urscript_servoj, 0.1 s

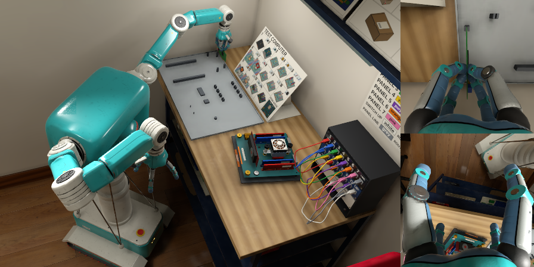R joints 123 66 -81 113 -55 93 150, 367 -176 242, 0 -1 -100, -24 97 -1, 126, tips 0 -73 123, 72 0 123, 0 72 123, -72 0 123. L joints 60 111 -84 46 -56 84 -143, 232 824 103, 1 0 -100, -1 -100 0, 0, tips 0 6 123, 7 0 122, 0 -7 122, -6 0 123. Torso joints 312. Base. Camera 781 -870 1326, -24 63 -73, 91 41 5
servoj([2.1547, 1.1586, -1.4220, 1.9781, -0.9523, 1.6202, 2.6099]) # right
rq_move(0) # right
set_thumb([0.000, -0.073, 0.123]) # right
set_index([0.072, 0.000, 0.123]) # right
set_middle([0.000, 0.072, 0.123]) # right
set_ring([-0.072, 0.000, 0.123]) # right
servoj([1.0392, 1.9411, -1.4621, 0.8026, -0.9783, 1.4689, -2.4989]) # left
rq_move(255) # left
set_thumb([0.000, 0.006, 0.123]) # left
set_index([0.007, 0.000, 0.122]) # left
set_middle([0.000, -0.007, 0.122]) # left
set_ring([-0.006, 0.000, 0.123]) # left
set_torso([0.312])
set_base([0.000, 0.000, 0.0000])

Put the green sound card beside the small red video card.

servoj([2.1541, 1.1597, -1.4220, 1.9785, -0.9525, 1.6198, 2.6090]) # right
servoj([1.0877, 1.9944, -1.3718, 0.9182, -1.0746, 1.5289, -2.3988]) # left
set_thumb([0.000, -0.013, 0.111]) # left
set_index([-0.015, 0.000, 0.106]) # left
set_middle([0.000, 0.015, 0.106]) # left
set_ring([0.018, 0.000, 0.105]) # left
set_base([0.000, 0.000, 0.0001])
